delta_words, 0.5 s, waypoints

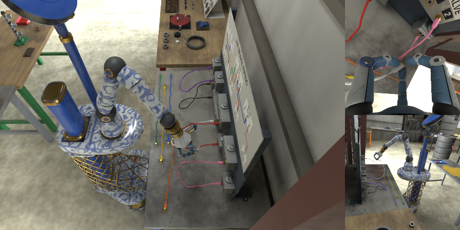R 70 1081 547, 48 84 -24, 1 -28 -96, 14, tips 0 -14 132, 14 6 132, -13 7 132. Base. Camera 1305, -2 81 59, 100 3 0

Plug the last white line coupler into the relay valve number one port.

R right 81 up 5 away 50 tipnear 1 ccw 24 tipright 7 close 13t500504498i493498496m508496495
